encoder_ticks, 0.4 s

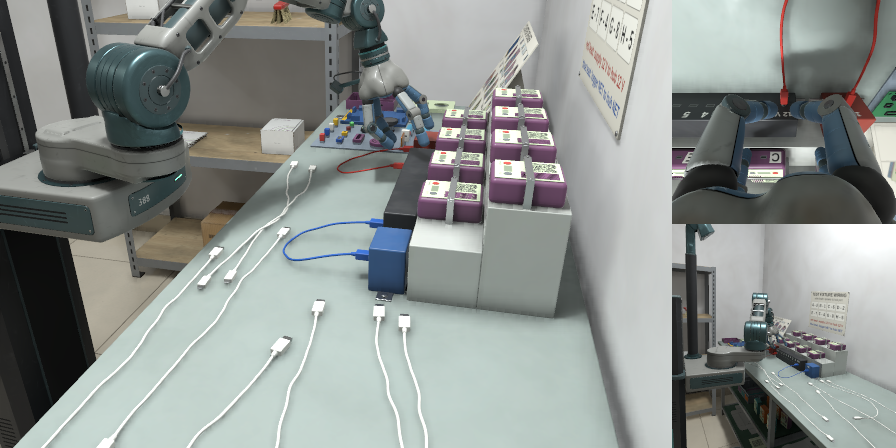R joints 16 -81 47 68 27 53 -5, 531 385 902, 31 1 -95, 65 73 22, 88, tips 0 -25 158, 24 0 157, 0 83 158, -87 0 158. Torso joints 576. Base. Camera 743 -795 1276, -26 86 -44, 96 28 -1
2228,1121,2587,2824,2357,2651,1991,88,0,-25,158,24,0,157,0,83,158,-87,0,158,576,0,0,2048

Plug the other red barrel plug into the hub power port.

2263,983,2585,2920,2495,2482,2024,89,0,-25,157,25,0,157,0,83,157,-87,0,158,575,0,0,2048
